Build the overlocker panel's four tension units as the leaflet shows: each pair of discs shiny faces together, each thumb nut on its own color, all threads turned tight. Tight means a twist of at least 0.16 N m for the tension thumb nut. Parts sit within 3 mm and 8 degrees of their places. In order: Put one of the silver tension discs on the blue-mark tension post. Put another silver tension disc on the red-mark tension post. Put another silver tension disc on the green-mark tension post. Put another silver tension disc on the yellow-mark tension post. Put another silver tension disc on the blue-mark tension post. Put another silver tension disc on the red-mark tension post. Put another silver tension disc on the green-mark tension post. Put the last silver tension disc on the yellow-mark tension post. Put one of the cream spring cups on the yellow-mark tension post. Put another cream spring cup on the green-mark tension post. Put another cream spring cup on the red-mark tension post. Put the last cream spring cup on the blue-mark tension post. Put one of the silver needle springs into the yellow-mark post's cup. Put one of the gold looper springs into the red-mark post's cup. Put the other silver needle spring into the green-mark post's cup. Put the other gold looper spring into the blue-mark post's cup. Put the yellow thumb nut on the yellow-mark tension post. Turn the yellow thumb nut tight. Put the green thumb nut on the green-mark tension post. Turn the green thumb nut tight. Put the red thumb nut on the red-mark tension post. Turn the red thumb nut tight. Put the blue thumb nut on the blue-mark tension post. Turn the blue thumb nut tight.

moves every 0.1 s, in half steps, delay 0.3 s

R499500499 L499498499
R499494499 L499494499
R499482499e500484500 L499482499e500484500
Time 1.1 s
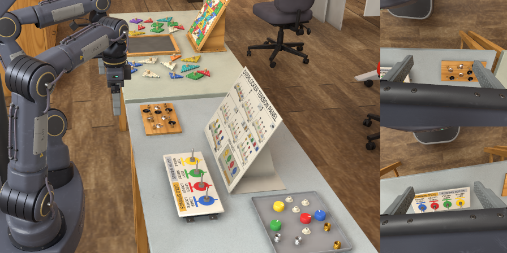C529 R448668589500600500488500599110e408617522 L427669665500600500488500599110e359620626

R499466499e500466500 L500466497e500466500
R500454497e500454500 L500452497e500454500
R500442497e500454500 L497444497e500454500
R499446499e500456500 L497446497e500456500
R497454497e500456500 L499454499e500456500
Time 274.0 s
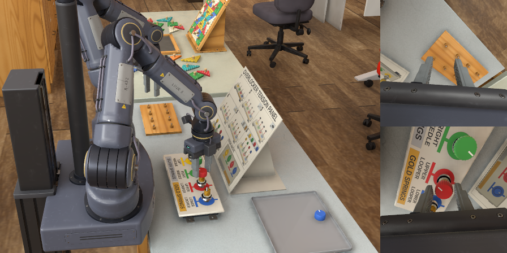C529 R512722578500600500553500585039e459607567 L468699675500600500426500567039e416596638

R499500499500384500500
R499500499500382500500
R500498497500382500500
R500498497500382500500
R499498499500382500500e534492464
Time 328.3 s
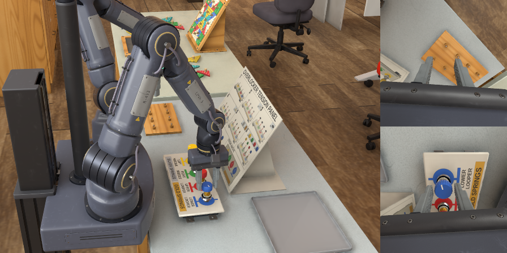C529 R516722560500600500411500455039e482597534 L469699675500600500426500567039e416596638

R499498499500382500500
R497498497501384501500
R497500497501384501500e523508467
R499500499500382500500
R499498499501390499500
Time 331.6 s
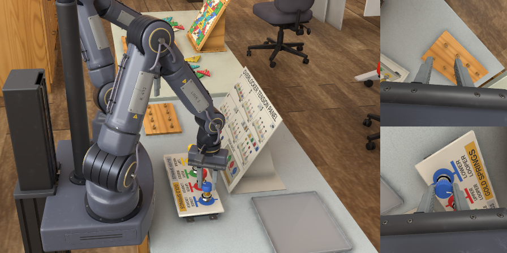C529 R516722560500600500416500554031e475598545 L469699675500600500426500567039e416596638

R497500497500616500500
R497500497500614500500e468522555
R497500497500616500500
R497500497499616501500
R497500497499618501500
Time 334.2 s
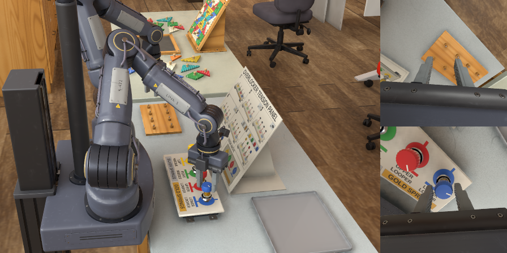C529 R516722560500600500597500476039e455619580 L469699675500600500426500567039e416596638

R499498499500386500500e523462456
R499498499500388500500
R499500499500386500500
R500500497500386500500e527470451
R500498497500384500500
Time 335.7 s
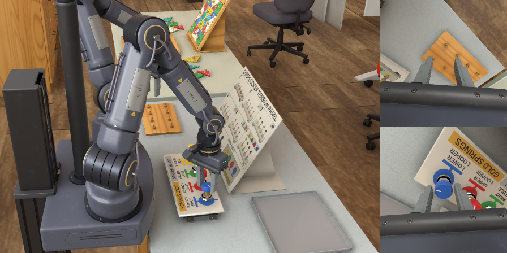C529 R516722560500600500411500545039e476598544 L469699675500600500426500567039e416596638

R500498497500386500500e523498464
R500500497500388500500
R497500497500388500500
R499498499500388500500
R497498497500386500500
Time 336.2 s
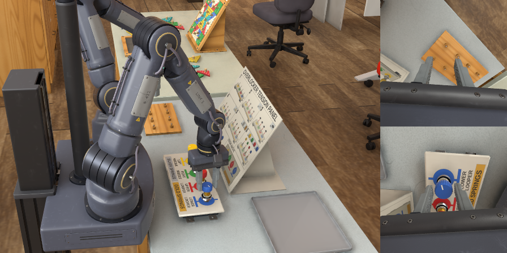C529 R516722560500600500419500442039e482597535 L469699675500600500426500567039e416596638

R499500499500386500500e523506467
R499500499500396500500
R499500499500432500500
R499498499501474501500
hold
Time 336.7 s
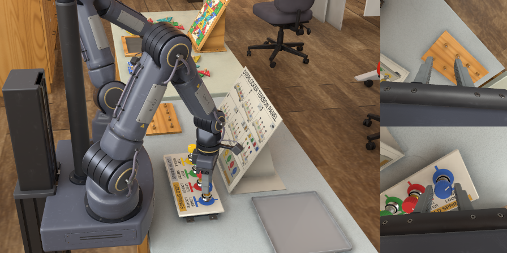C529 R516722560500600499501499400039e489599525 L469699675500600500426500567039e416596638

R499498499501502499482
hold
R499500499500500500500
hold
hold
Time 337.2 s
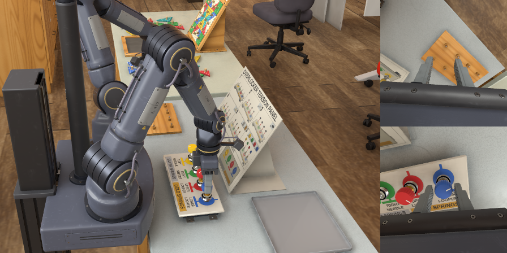C529 R516722560500600500506500400037e489599524 L469699675500600500426500567039e416596638

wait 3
R499500499500546500500
R499500499500590500500e478494532
R499500499500612500500
R500500497500614500500
R500500497500614500500
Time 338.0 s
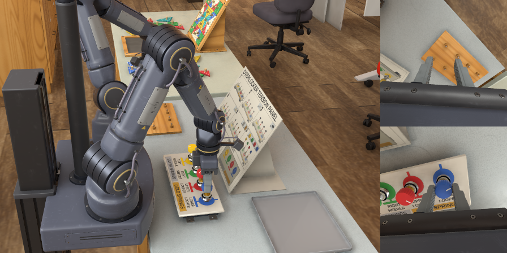C529 R516722560500600500487500401031e487598527 L469699675500600500426500567039e416596638

R498500496500614500500e474496542
R498500496500614500500
R498500496500614500500
R498500496500614500500
R497500497500614500500
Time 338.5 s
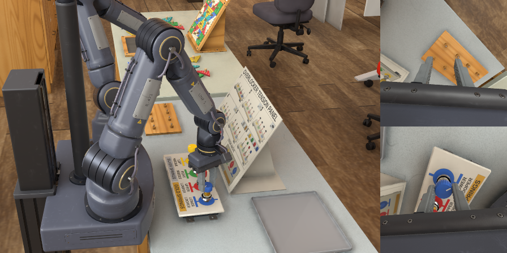C529 R516722560500600500409500458031e481597536 L469699675500600500426500567039e416596638

R497500497500614500500e467508549
R497500497499612501500
R497500497499614501500
R497500497499612501500
R497500497500614500500
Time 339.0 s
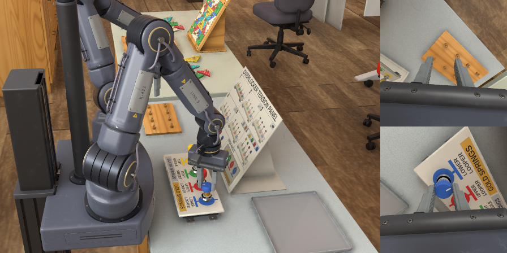C529 R516722560500600501416500554031e474599547 L469699675500600500426500567039e416596638

R497500497500612500500e468520555
R497500497500614500500
R497500497500614500500
R497500497500612500500
R497500497500614500500e470534555
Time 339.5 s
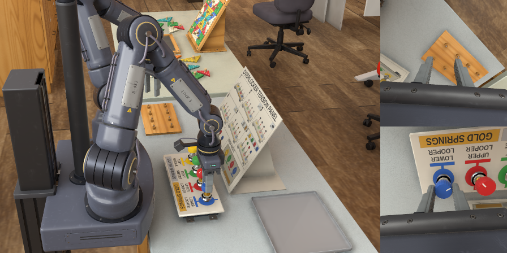C529 R516722560500600500501500600031e466603560 L469699675500600500426500567039e416596638

R497500497500614500500
R497500497500614500500
R497500497500614500500e474542547
R497500497500612500500
R499500499500590500500
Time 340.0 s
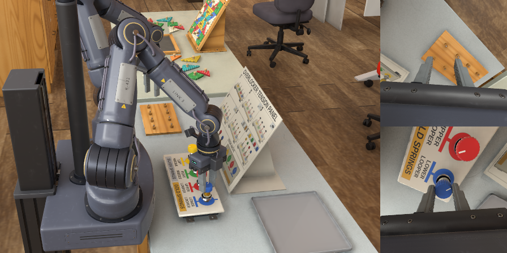C529 R516722560500600500590500544031e459611572 L469699675500600500426500567039e416596638

R499500499500570500500
R499500499500544500500
R499500499500526500500e495514511
hold
hold
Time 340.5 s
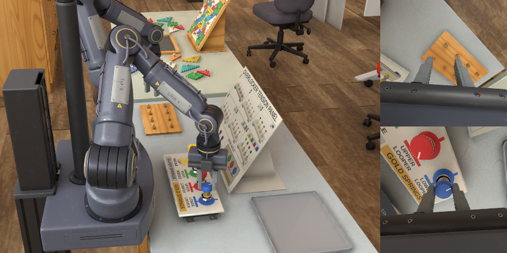C529 R516722560500600500597500476031e455618580 L469699675500600500426500567039e416596638

hold
R497500497500502500510
hold
hold
hold
hold
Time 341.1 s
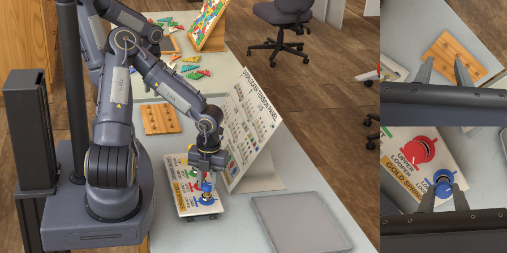C529 R516722560500600500595500469031e455619581 L469699675500600500426500567039e416596638

hold
R500492497500496500539
R500480497500488500500
R500462497500478500500
R499446499500468500500
R499436499500462500500
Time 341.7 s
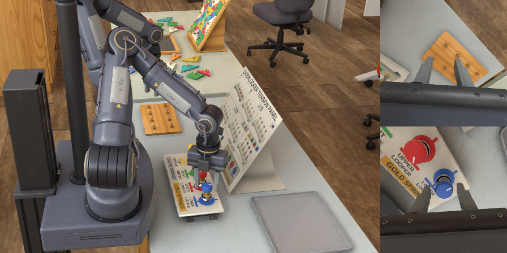C529 R516721560500600500596500470062e454619580 L469699675500600500426500567039e416596638

R499428499501460501500e471466464
R500432497500464500500
R500438497500466500500
R499454499500472500500
R500468497500482500500
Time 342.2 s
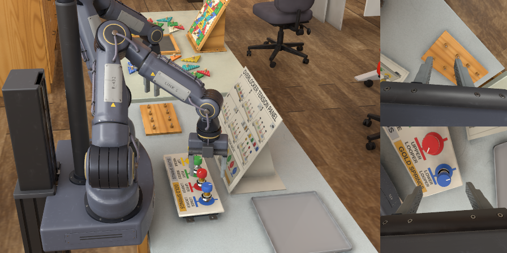C529 R516706560500600500600500500080e447610571 L468699675500600500426500567039e416596638

R499482499500490500500
hold
R500498497
hold
hold
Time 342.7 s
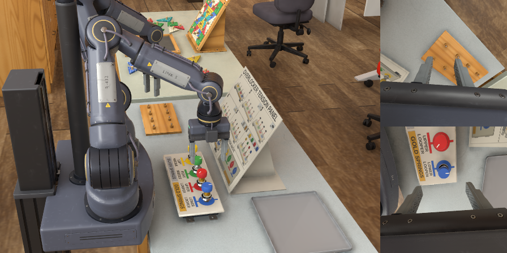C529 R516697560500600500598500518080e445607567 L468699675500600500426500567039e416596638

hold
hold
hold
hold
hold
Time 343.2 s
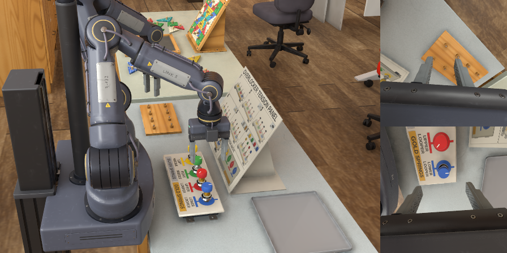C529 R516697560500600500598500518080e445607567 L468699675500600500426500567039e416596638

hold
hold
hold
hold
hold
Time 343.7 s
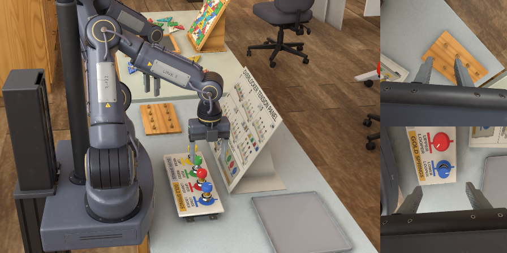C529 R516697560500600500598500518080e445607567 L468699675500600500426500567039e416596638

done
